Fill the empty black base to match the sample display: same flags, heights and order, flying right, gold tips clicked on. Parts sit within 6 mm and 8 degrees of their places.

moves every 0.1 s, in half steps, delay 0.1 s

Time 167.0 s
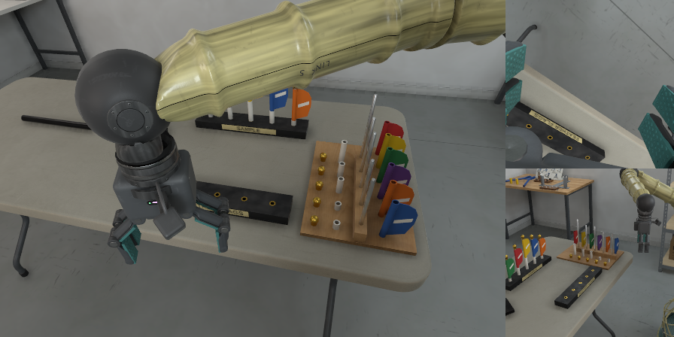C542 R473594314500600500401501487112e587527348

hold
B500500505
B500500518
R498500499 B500500535
B500500550
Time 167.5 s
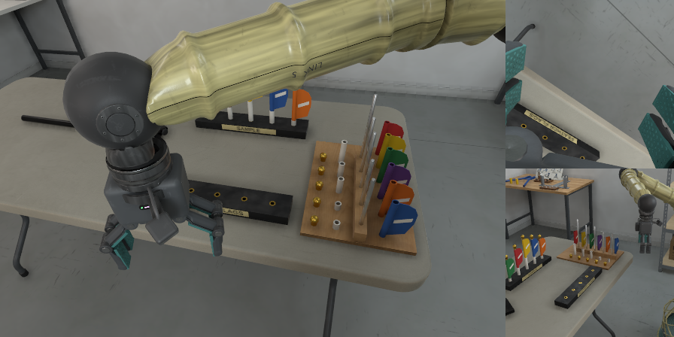C542 R470594311500600500401500483112e584527349

R497500497 B500500561
R497500497 B500500566
B500500567
B500500561
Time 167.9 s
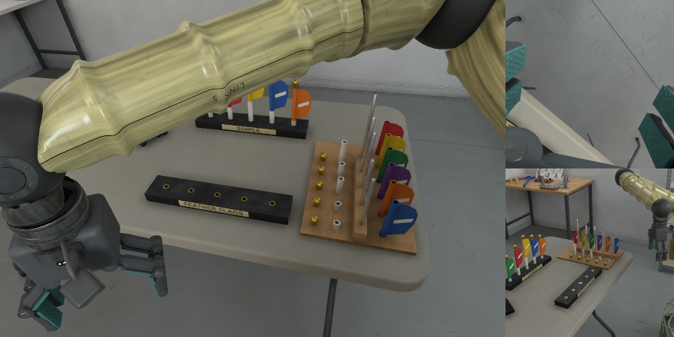C542 R453594293500600500406500466112e561527351

B500500549
B500500535
B500500517
R503500503
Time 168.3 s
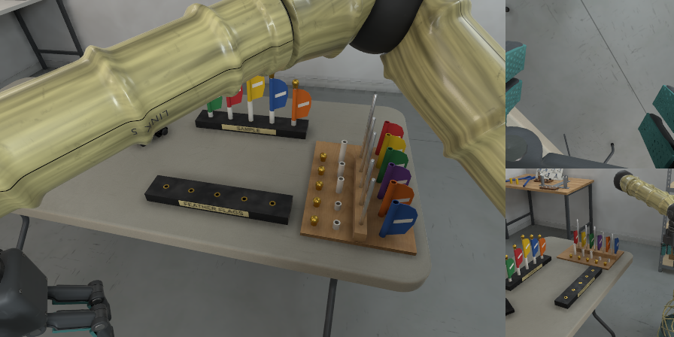C542 R443594278500600501411501454112e540527349

hold
hold
hold
hold
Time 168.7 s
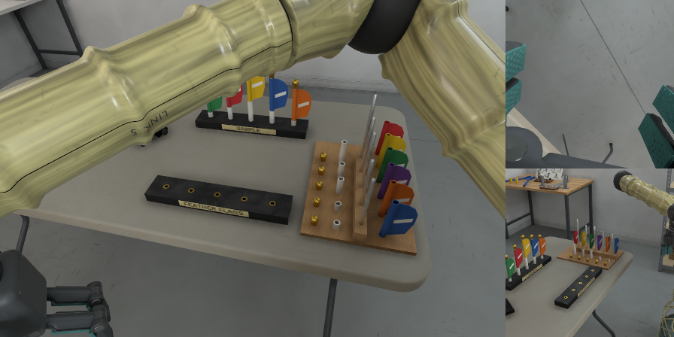C542 R443594278500600501411500454112e539527349

R500498500
hold
hold
R515496513500510500460
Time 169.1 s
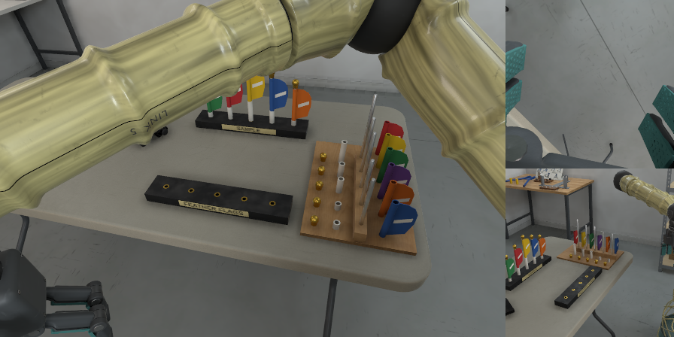C542 R443594279500600500411500454112e539527349

R532496528500522500460
R545502542500532500460
R553514549500536500460
R555520553500538500460
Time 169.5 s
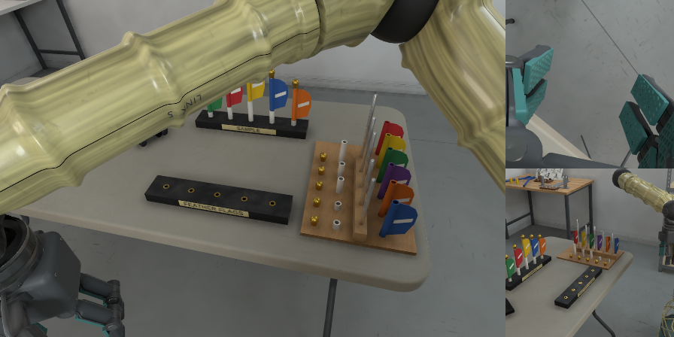C542 R450594285500600501404500470066e546525352

R556520551500538500472
R556522551500538500500
R554522550498538499500
R553524552500538497500
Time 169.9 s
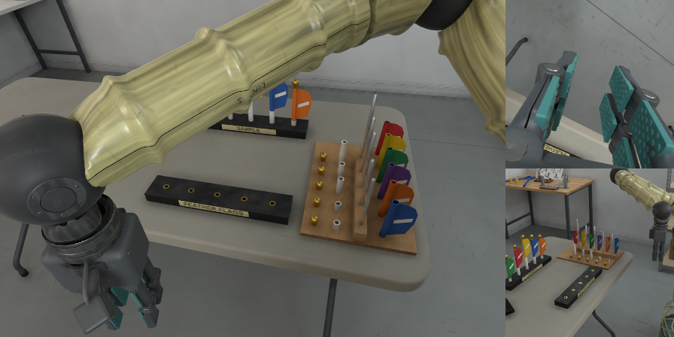C542 R462599296499600500400500498034e561524358

R555524553501538498500
R554522550500538500500
R554522550500538500500
R556522551501538498500
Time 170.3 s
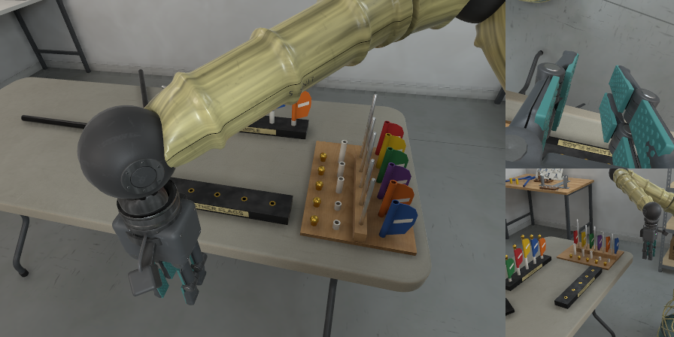C542 R474604307500600500404500527034e576523362

R554522550501538498500
R554524550500538500500
R555524553500536500500
R555524553500538500500
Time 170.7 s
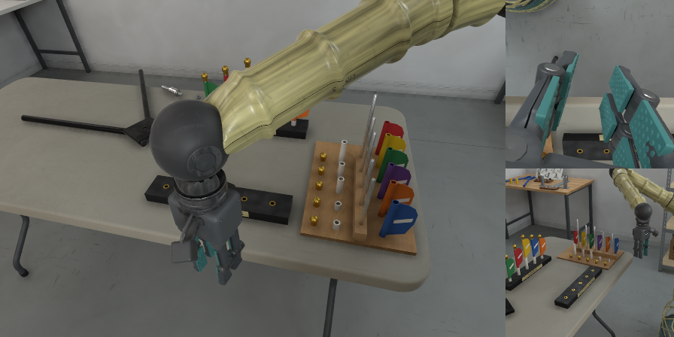C542 R486609318500600500415500553034e591524365

R556522551500538500500
R556522549501538498500
R556522551501538498500
R553524552501538498500
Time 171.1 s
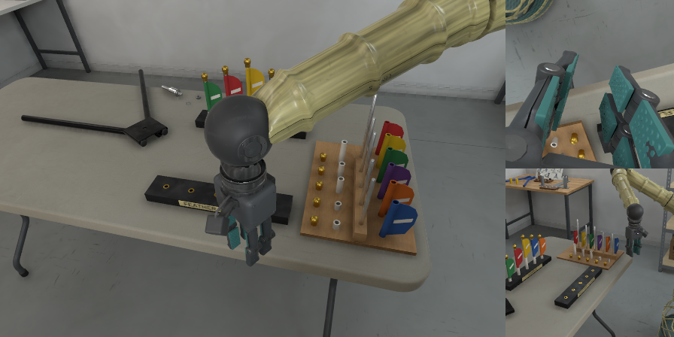C542 R498615329500600500433500575034e606525366

R553522552500538500500
R554522550500538500500
R556522551500538500500e568520498
R554522550501538498500e562522499
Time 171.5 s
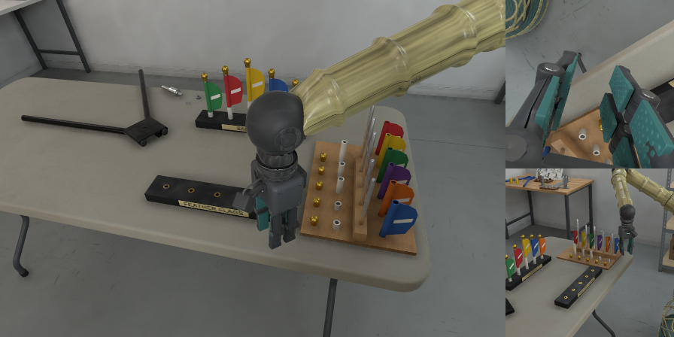C542 R510620340500600500457500590034e621528366

R554524550501538498500
R554524550501538498500
R554522550500536500500
R553522552500536500500
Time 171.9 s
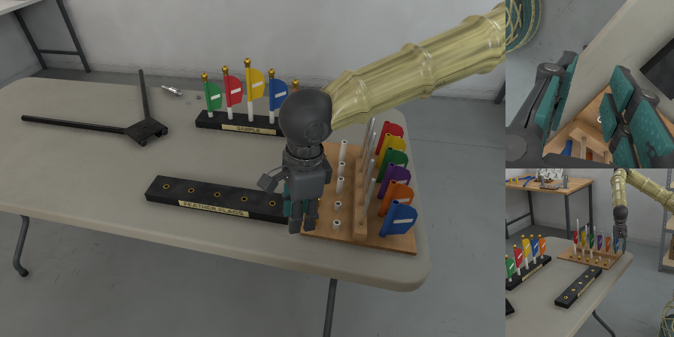C542 R522625351500600500484500599034e634533365

R556524551501538498500
R554524550501538498500
R556524551501538498500
R560526555500530500500
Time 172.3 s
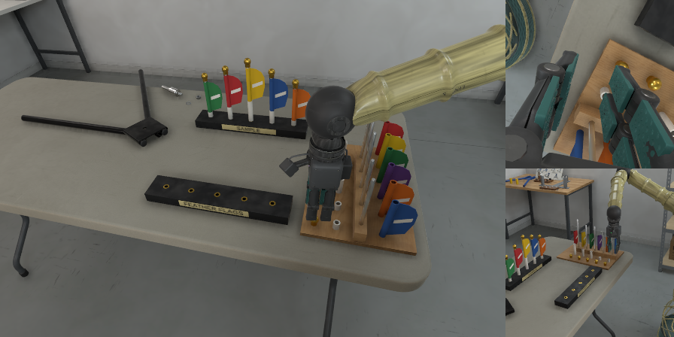C542 R534630362500600500512500599034e647537363

R560530555500518500500e559538488
R547532544501508498500e542536494
R529530528e523524498
R509516511
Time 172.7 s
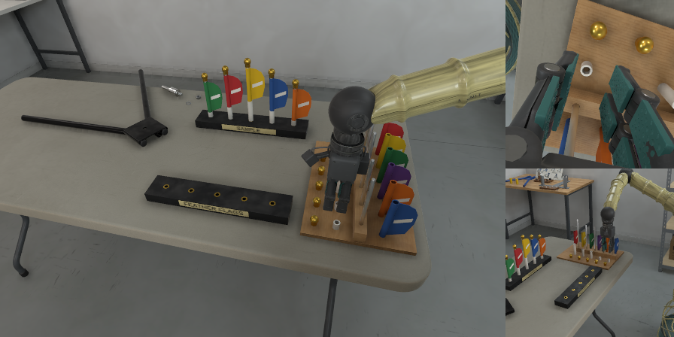C542 R545637373500600500524500597034e659545360

hold
hold
hold
hold
hold
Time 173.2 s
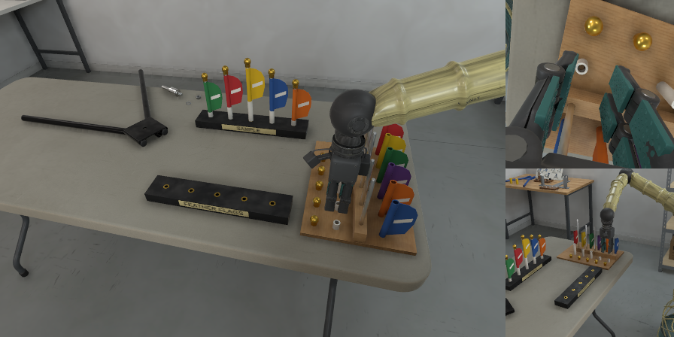C542 R546638373501600500524500597034e660546360

hold
R498498499
hold
R498500499
R498500499
R497508497
R494524495
R494546492
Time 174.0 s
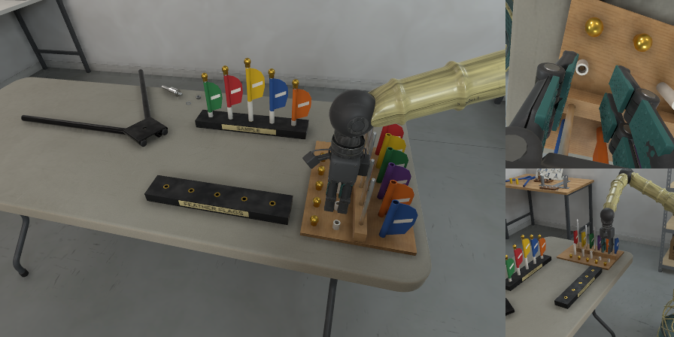C542 R545638373500600500524500597034e659546361

R492562491
R492564493
R495554496
R498536499
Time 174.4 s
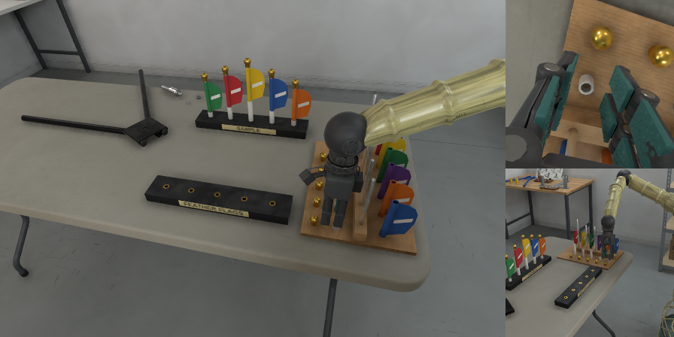C542 R544650372501600500524500597034e655549364

R501520498
R500508500
hold
hold
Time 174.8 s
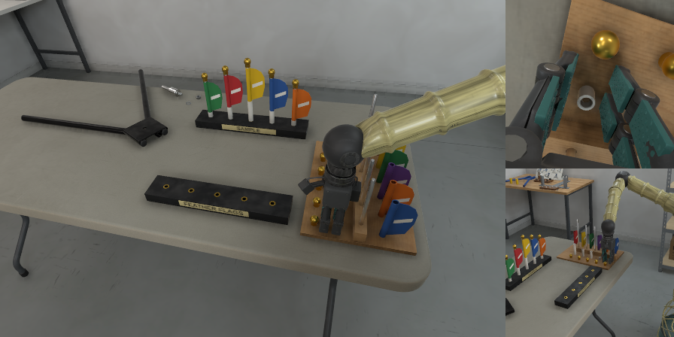C542 R544656371501600500524500597034e654551365

R500500500500500500466
hold
hold
hold
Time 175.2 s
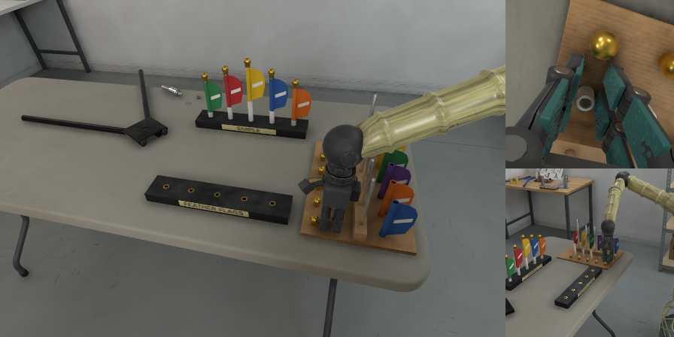C542 R544656372500600500524500597015e654551365

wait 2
R498498499
R498490499
R498480499
R498466499
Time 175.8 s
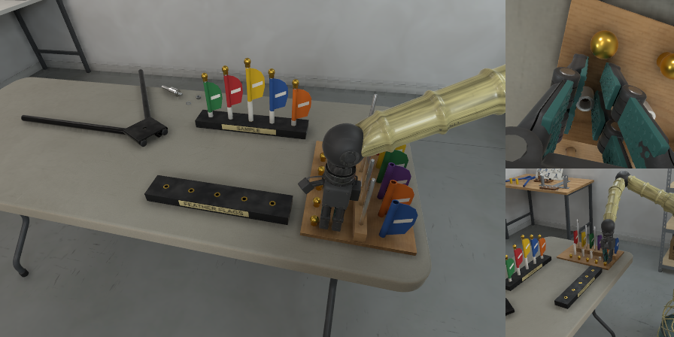C542 R544655372500600500524500597016e654550365

R498448499
R490424502
R478408507e496468489
R450416515
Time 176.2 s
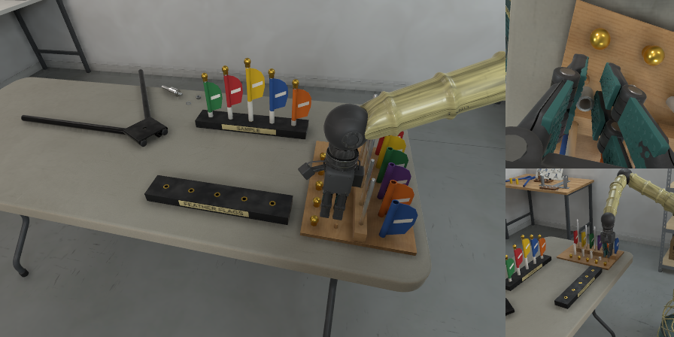C542 R543642372500600500524500597016e656546363

R423440521
R404472528
R396494531
R396508531
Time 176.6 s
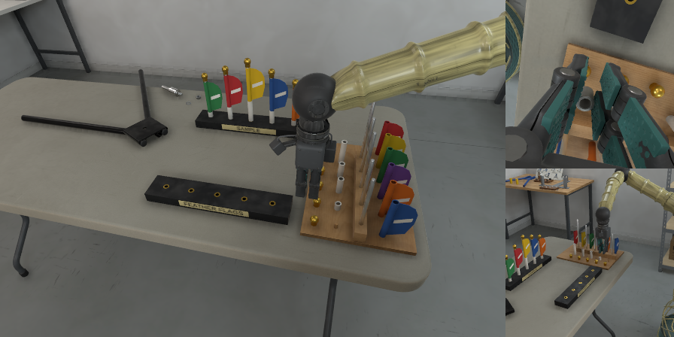C542 R526631377501600500524500597016e642538365

R396510531
R396510531
R394510530
R396510531
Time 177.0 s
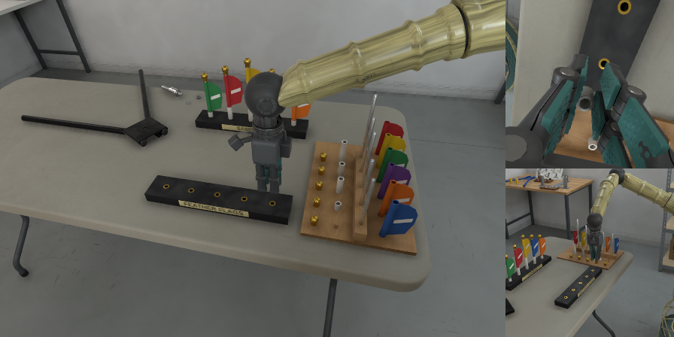C542 R504633384501600499524500597016e619537371

R394512533
R396512531
R394512533
R394512533
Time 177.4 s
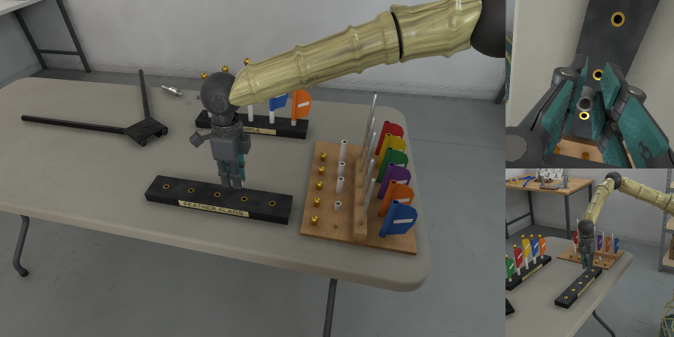C542 R482635391501600499524500597016e596540373

R396512531
R397510532
R394510533
R394512533
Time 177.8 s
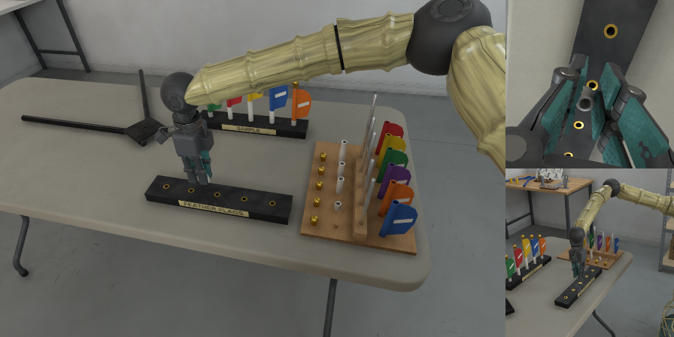C542 R459637398501600499524501597016e574546373

R397516532
R401524531
R408532529
R438540520
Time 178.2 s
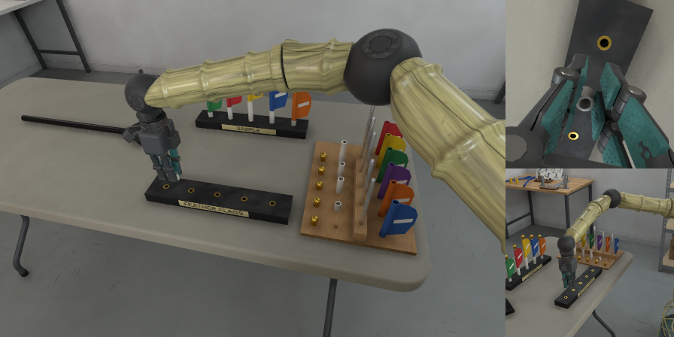C542 R437641404501600499524501597016e551556368

R472538510
R493524505
hold
hold
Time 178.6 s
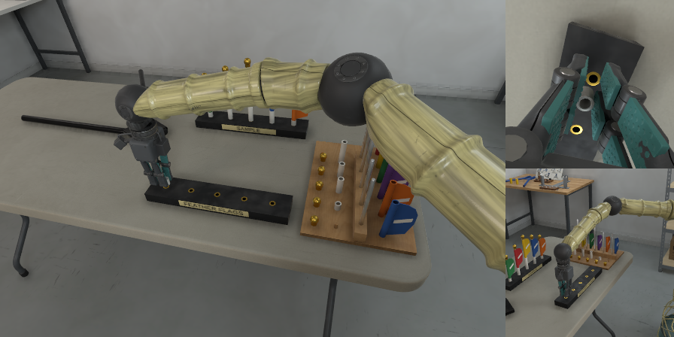C542 R431647406501600500524500597016e541564366

hold
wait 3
R503500500
hold
hold
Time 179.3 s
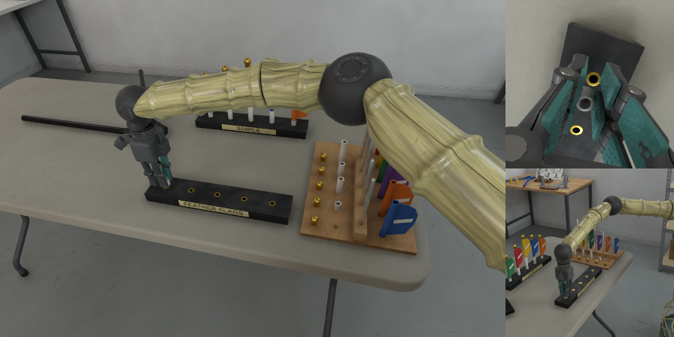C542 R432647406501600500524500597016e541564366

hold
R489508506500498500500
R483516514
R485520511
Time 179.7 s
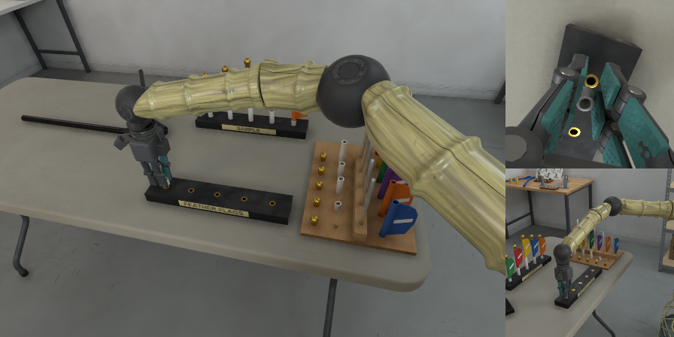C542 R430648407501600500523500597016e540565365

R496516505
R501510498
R501506498502500501518
hold
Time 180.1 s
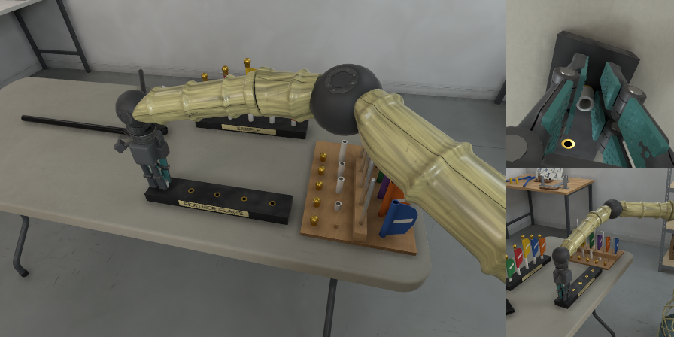C542 R429652408501600500523500597016e538568365

hold
hold
R498496499
R498474499
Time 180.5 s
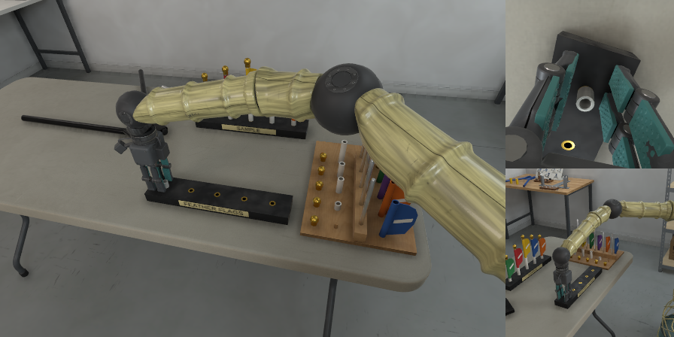C542 R429652408500600500523499597034e538568365

R501448498
R511418499
R524406497
R553420491
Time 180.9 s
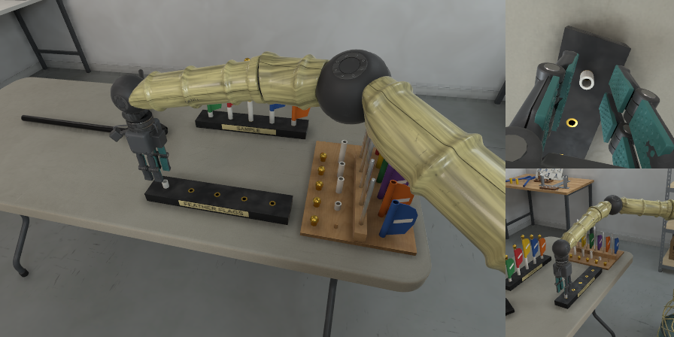C542 R431639408500600501523499597034e540562365

R580444485
R600476483
R605502483
R608516483
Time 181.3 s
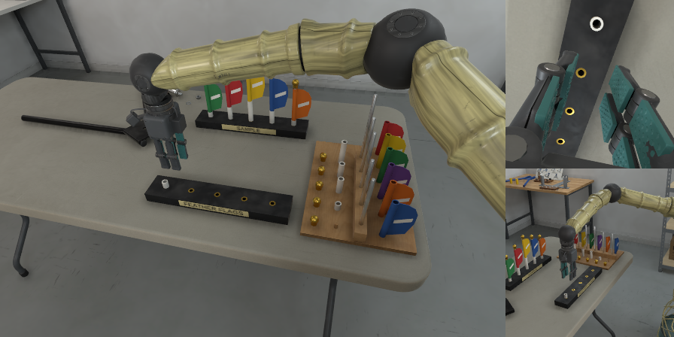C542 R448630405500600501523499597034e558550369

R609518481
R609516481
R609518481
R609520481
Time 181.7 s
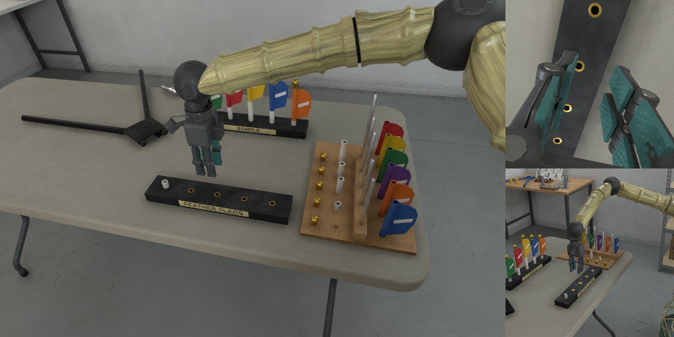C542 R471633401500600501523499597034e581545374

R609520481
R608518480
R608516480
R609520481
